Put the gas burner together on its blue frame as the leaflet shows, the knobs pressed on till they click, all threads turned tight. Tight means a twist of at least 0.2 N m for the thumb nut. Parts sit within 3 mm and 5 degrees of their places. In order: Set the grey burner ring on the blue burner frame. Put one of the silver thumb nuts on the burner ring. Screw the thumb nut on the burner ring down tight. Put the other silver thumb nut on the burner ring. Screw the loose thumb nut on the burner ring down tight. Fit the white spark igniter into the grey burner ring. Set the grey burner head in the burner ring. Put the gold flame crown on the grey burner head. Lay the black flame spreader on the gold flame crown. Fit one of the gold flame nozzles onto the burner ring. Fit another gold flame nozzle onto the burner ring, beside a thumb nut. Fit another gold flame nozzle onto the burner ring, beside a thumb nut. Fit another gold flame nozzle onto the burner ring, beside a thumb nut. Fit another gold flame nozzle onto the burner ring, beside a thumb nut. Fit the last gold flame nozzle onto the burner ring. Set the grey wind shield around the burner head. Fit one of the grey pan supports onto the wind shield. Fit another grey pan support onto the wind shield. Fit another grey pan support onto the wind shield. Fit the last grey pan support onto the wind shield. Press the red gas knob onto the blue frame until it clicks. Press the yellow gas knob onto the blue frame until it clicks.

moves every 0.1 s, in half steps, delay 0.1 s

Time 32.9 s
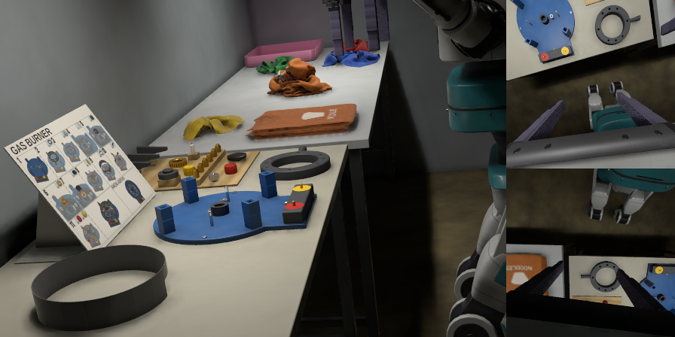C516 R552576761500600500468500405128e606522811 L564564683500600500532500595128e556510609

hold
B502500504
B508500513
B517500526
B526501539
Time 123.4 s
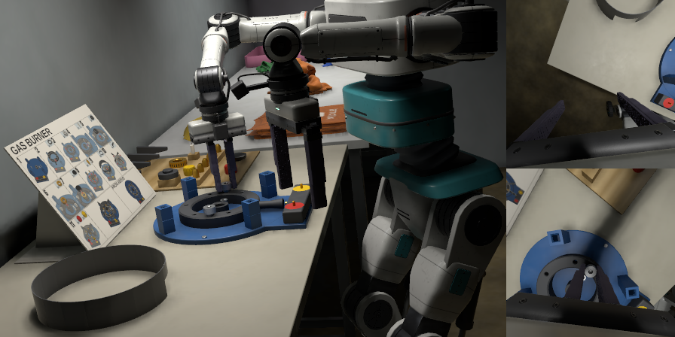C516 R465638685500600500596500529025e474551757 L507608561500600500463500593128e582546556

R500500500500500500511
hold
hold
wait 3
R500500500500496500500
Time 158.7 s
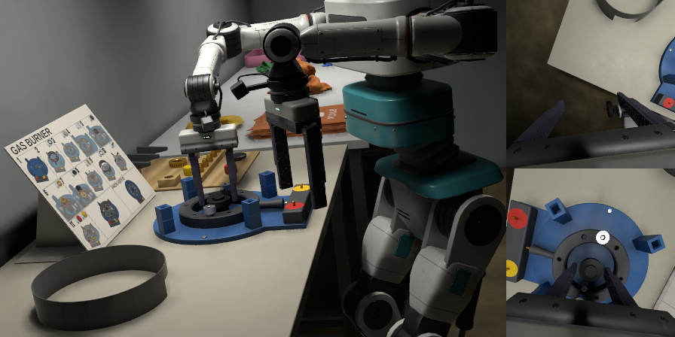C516 R461638665500600499400500502065e474555738 L507608561500600500463500593128e582546556

R495428542500504500500
R494444571500506500500
R491476594501508498500e505476589
R487502607501508498500
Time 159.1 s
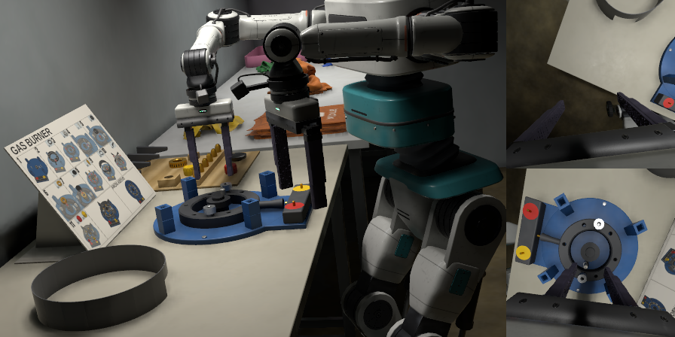C516 R460626676500600499400500506065e474548748 L507608561500600500463500593128e582546556

R485510611501508498500
R483512610500510500500
R480512609502510501500
R478512608503508499500
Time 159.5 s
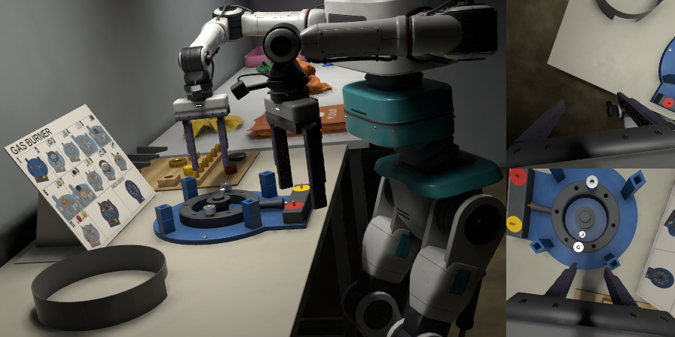C516 R456628700500600498401500513065e477548770 L507608561500600500463500593128e582546556

R476512607501508498500
R472512607501510498500
R470512607502508501500
R468512606502508501500e539504556
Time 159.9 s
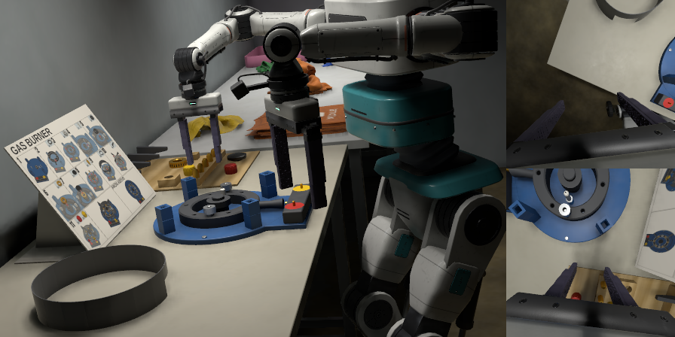C516 R450630724500600499402501519065e485550788 L507608561500600500463500593128e582546556

R468512606502508501500
R464510604502508501500
R464512604503508499500
R461512603501508498500
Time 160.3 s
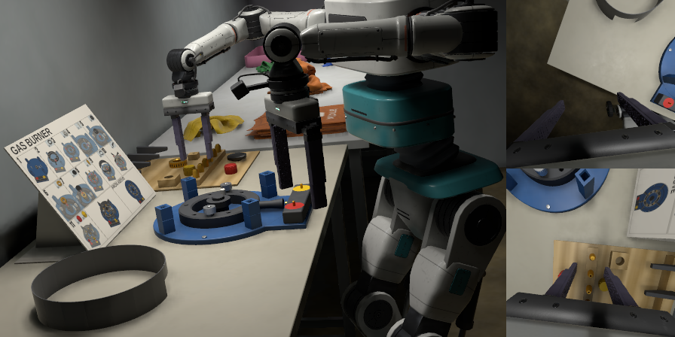C516 R442633747500600499403500525065e493552799 L507608561500600500463500593128e582546556

R459512602500508500500
R457510601502508501500
R455510600502508501500e508498506
R455512600502508501500
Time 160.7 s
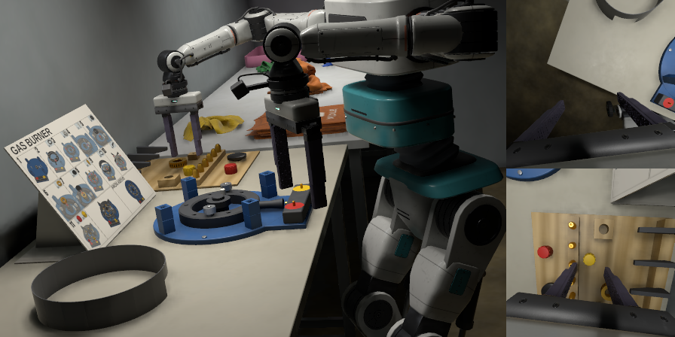C516 R433635769501600499405501531065e498555804 L507608561500600500463500593128e582546556

R454514598501508503500
R462520584502508501500
R473526558
R482522532
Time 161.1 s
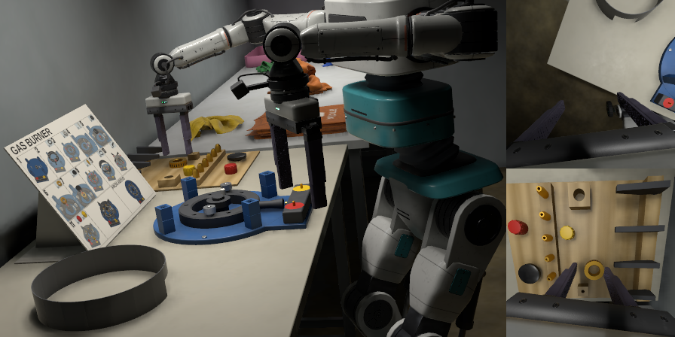C516 R424639788501600499407501536065e496556803 L507608561500600500463500593128e582546556

R493510512
hold
hold
R502512496501502503500
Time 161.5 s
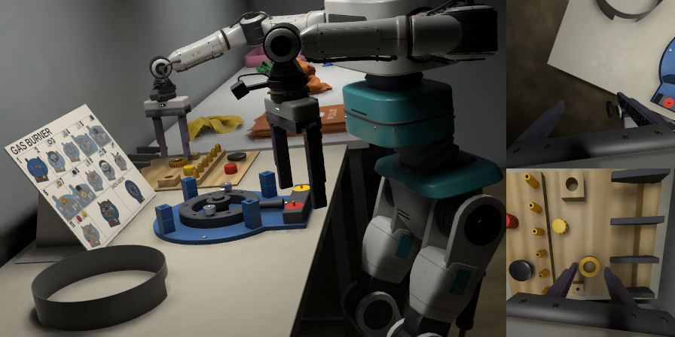C516 R423641791501600500407501536065e495557801 L507608561500600500463500593128e582546556

R504526495
R503530497
R501524498
R501514498
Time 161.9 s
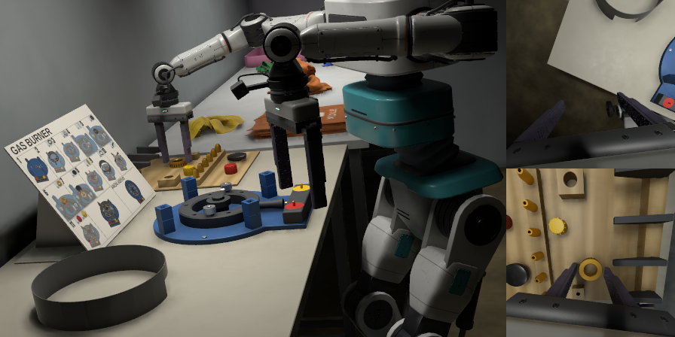C516 R423646790499600500407499537065e495558802 L507608561500600500463500593128e582546556

R500504500
hold
R500500500500500500460
R500500500500500500460
R500500500500500500460
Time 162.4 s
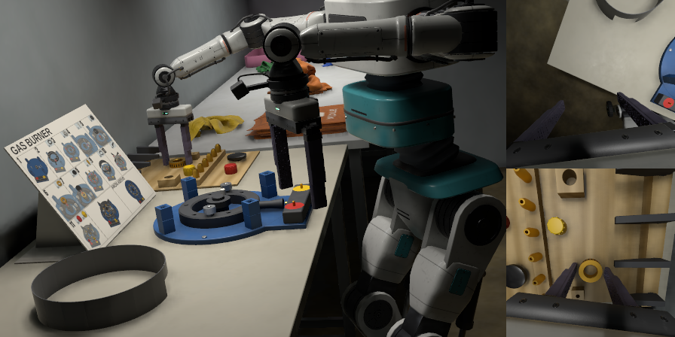C516 R423647790499600500407499537065e495559801 L507608561500600500463500593128e582546556

R500500500500500500460
R500500500500500500490
R500500500500500500490
R501496498500500500490
R503478488
R507458473
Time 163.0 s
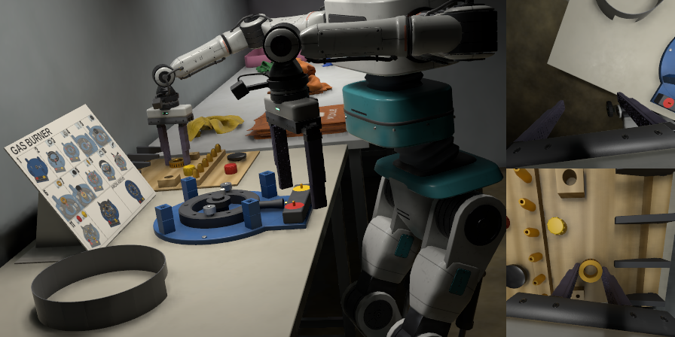C516 R423647790500600500407500537052e495559802 L507608561500600500463500593128e582546556

R517452440
R527458411
R531468396
R533476392e489486489
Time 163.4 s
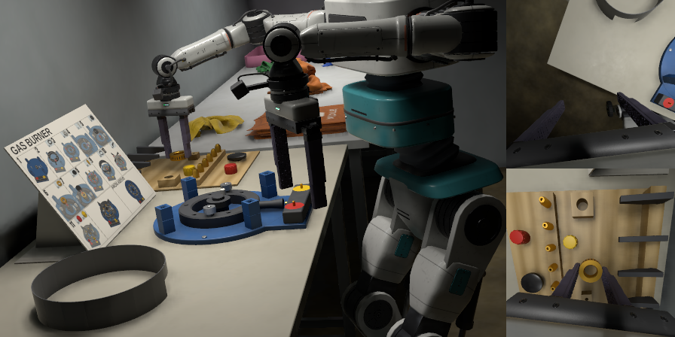C516 R427638778499600500407499537052e497556803 L507608561500600500463500593128e582546556

R531482391e482486481
R531484391e478484475
R533486392
R533486392
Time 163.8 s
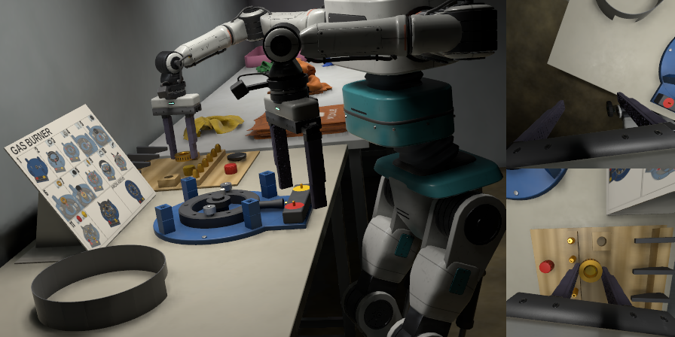C516 R434634755499600501407499537052e493553799 L507608561500600500463500593128e582546556

R531486391
R532486390
R534486390
R533488392498500499500e465486439
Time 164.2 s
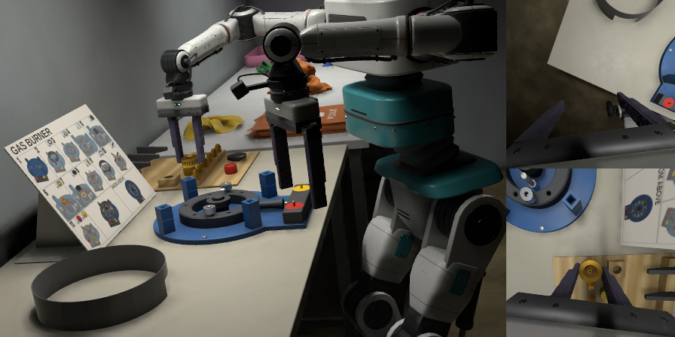C516 R441631731499600501407499537052e486551790 L507608561500600500463500593128e582546556

R533488392e467482434
R530486393
R531486391
R531486391
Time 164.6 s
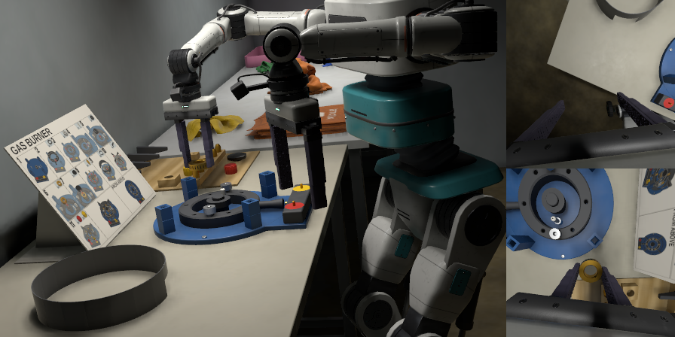C516 R449629708500600500407500537052e479548775 L507608561500600500463500593128e582546556

R533490392
R531492391
R531500391
R530508398
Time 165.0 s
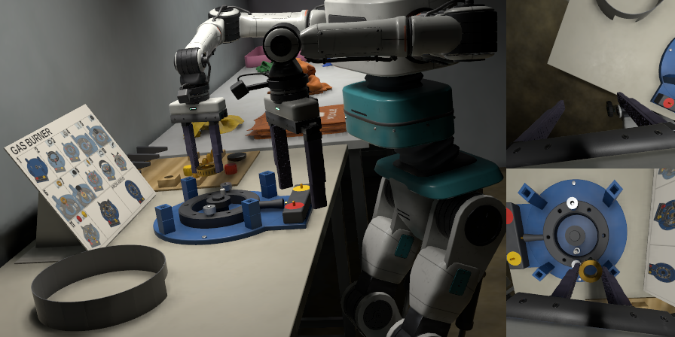C516 R456626684500600500407500537052e474547756 L507608561500600500463500593128e582546556

R523520425
R513526453
R504520480
hold
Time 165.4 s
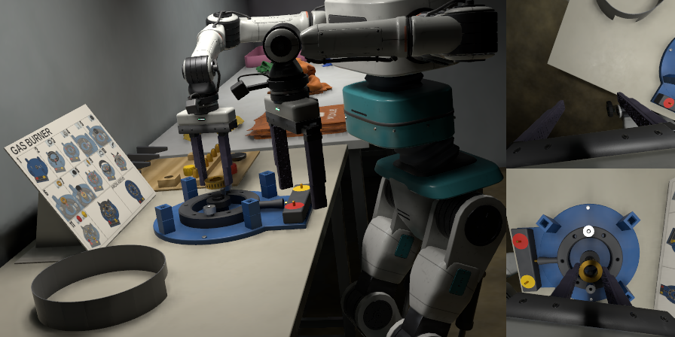C516 R461630667500600500407500537052e474550740 L507608561500600500463500593128e582546556

R500498500
hold
hold
hold
R498512495e501500494
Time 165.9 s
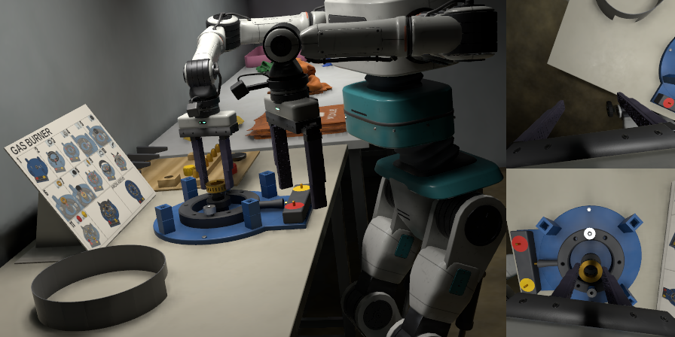C516 R461631666500600500407500537052e474550740 L507608561500600500463500593128e582546556

R495524491
R497528492
R499524497
R502514501
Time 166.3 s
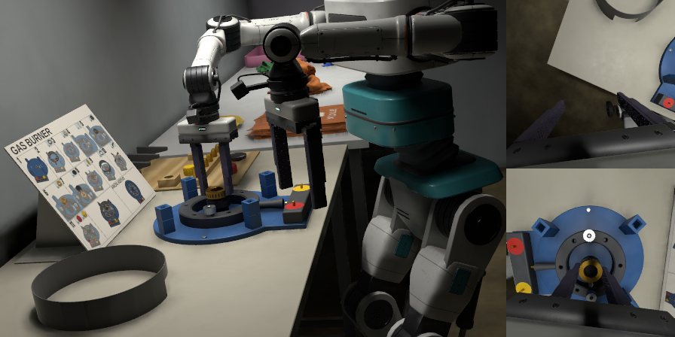C516 R461635665500600500407500537052e474552738 L507608561500600500463500593128e582546556

hold
hold
R500504500501500498511
hold
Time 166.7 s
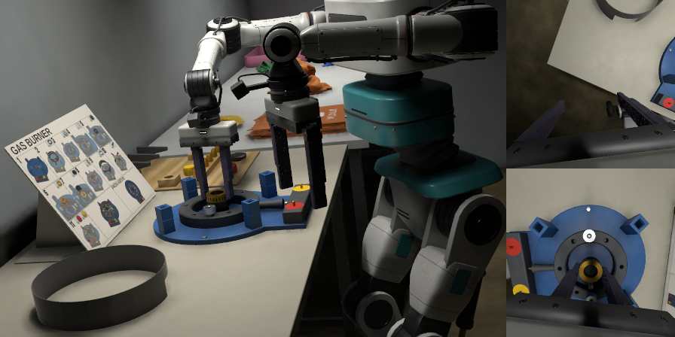C516 R461637665499600500407500537052e474553738 L507608561500600500463500593128e582546556

hold
hold
R502496501
R501476503
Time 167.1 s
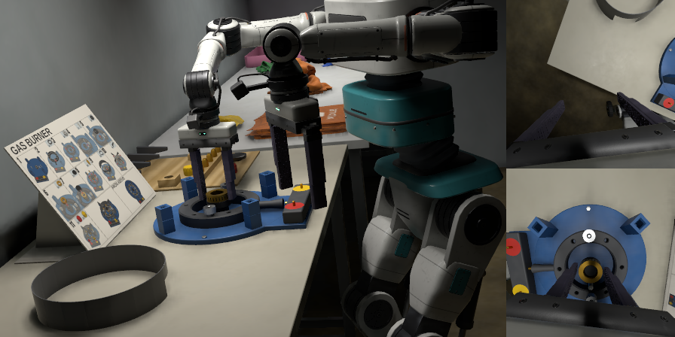C516 R461637665500600500407500537063e474553737 L507608561500600500463500593128e582546556

R501454509
R502446540500506500500
R505454574500510500506
R505474596500512500500
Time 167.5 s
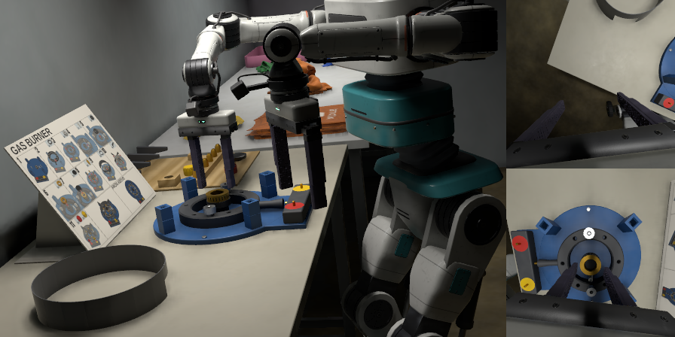C516 R461629669500600500408500539063e474549742 L507608561500600500463500593128e582546556

R506492603500512500500
R507506605501514498500
R509510606501514498500e524498597
R507514605501512498500e531500596
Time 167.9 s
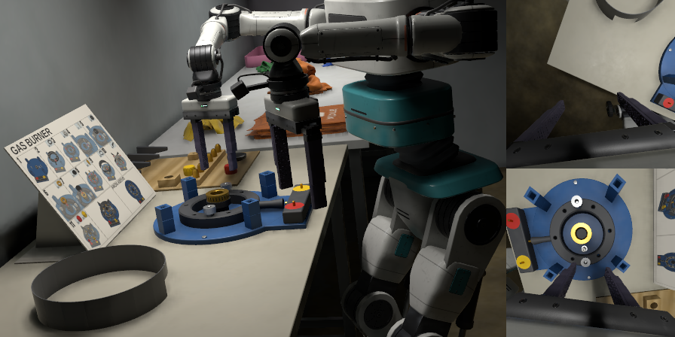C516 R462626690500600499412500547069e476546764 L507608561500600500463500593128e582546556

R507516605501512498500
R508518603503514499500
R508518603502514501500
R507518605500514500500
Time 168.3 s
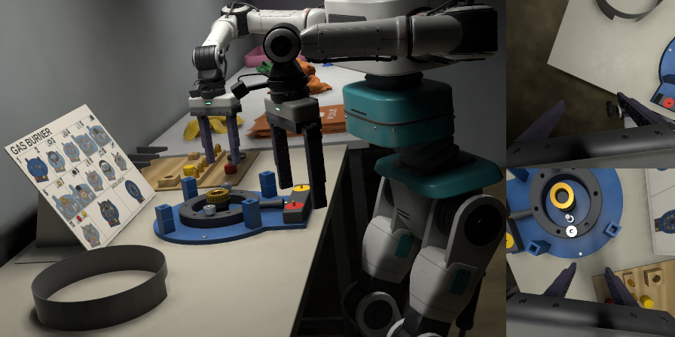C516 R464630713500600499417500556069e483548785 L507608561500600500463500593128e582546556

R507518605501512498500
R507518605503512499500
R508516603503514499500
R508516603502514501500
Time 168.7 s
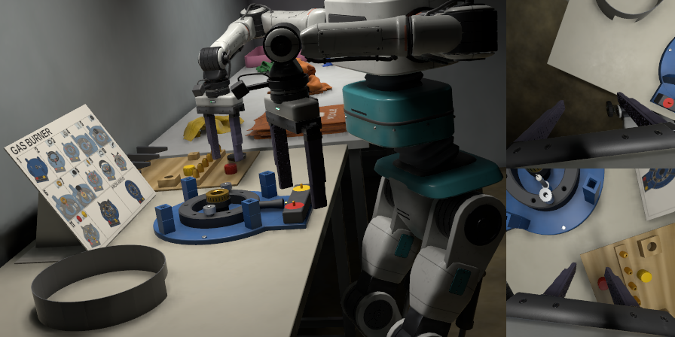C516 R465634736500600499423500563069e497552803 L507608561500600500463500593128e582546556

R507518605502512501500
R507518605501512498500
R506516605501514498500
R506516603502514501500
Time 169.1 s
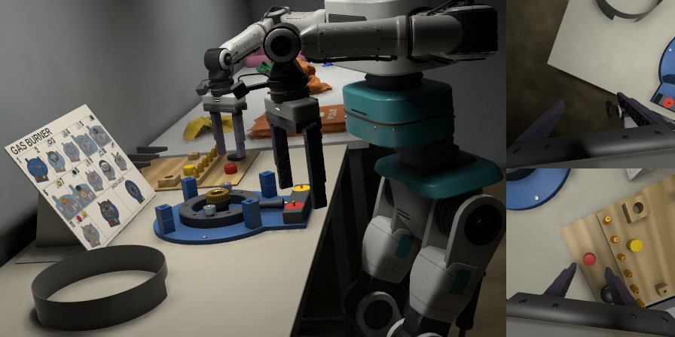C516 R467637759500600499429501571069e514557816 L507608561500600500463500593128e582546556

R506516598502512501500
R506514579500510500500
R503508554500508500500
R502504527e516508503
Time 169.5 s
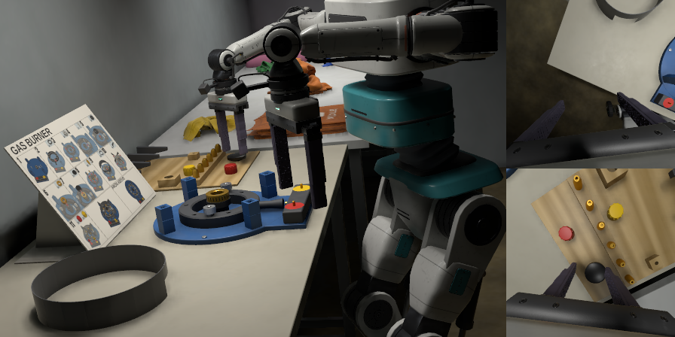C516 R468641780500600499436501577069e529559822 L507608561500600500463500593128e582546556

Re504506500
R500500500
hold
R500502500
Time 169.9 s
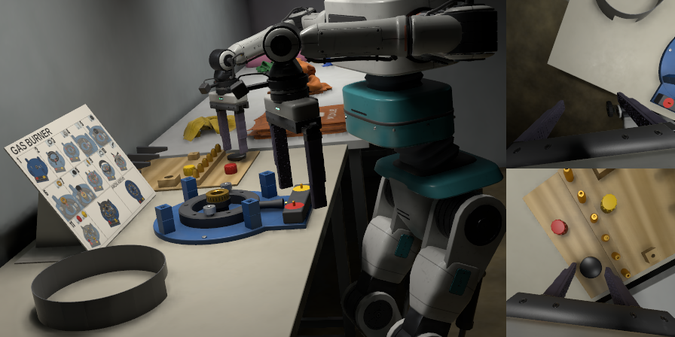C516 R468641783500600499438500578069e531560822 L507608561500600500463500593128e582546556

R500512500
R499524502503500499500
R501528503
R500524500
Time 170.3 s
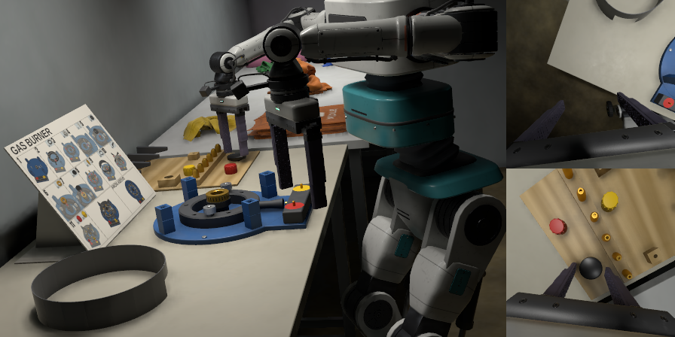C516 R468644783500600500438500578069e530560822 L507608561500600500463500593128e582546556

R500514500
hold
hold
R500500500500500500460
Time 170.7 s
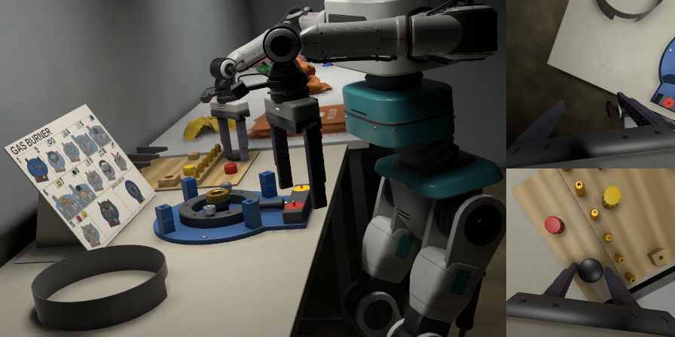C516 R468647783500600501438500578069e529560822 L507608561500600500463500593128e582546556

R500500500500500500460
R500500500500500500460
R500500500500500500460
R501496498500500500490
R499474491500500500490
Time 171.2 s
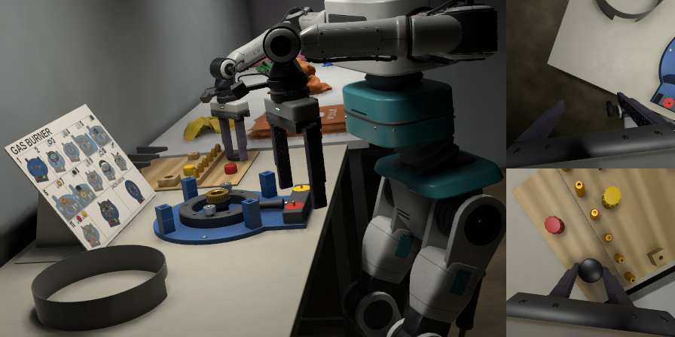C516 R468647783500600501438500578056e529560822 L507608561500600500463500593128e582546556

R498452480500500500490
R497446446
R495450415500500500500
R493462395
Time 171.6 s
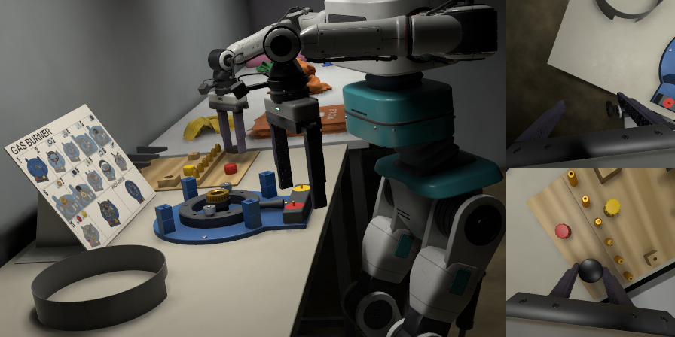C516 R468639778500600500438500578056e527559821 L507608561500600500463500593128e582546556

R493476388
R493486388e417474456
R494490387e414472446
R494494387e416472438
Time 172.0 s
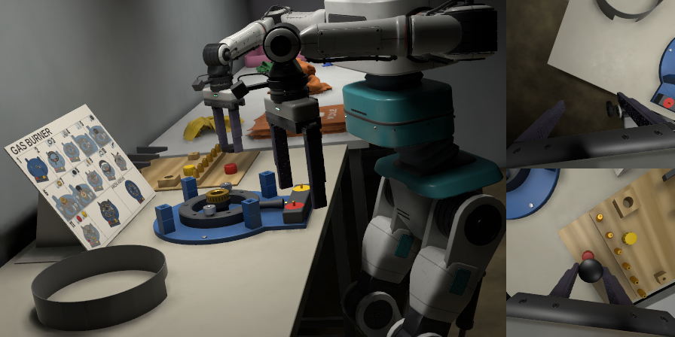C516 R466633754501600501438499578056e510555814 L507608561500600500463500593128e582546556

R493494388
R491492388
R494494387
R494496387497500501500
